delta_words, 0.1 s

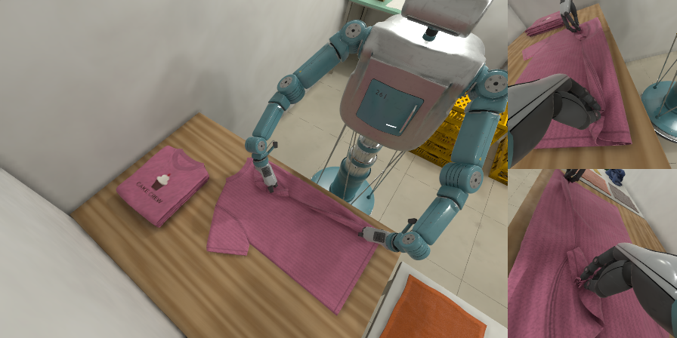R 76 1025 602, 9 99 13, 35 9 -93, 0, tips 13 44 123, 27 51 124, 4 55 125. L 468 1030 374, 24 92 31, 94 -14 -31, 0, tips 15 -44 122, 21 -57 125, 5 -56 124. Base. Camera 1864, 0 83 56, 100 0 0

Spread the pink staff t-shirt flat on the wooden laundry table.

R left 6 near 8 tipnear 3 tipleft 2t505523489i492486492m501491496 L left 1 near 1 tipaway 0t504480490i499517493m500507497 B500500500
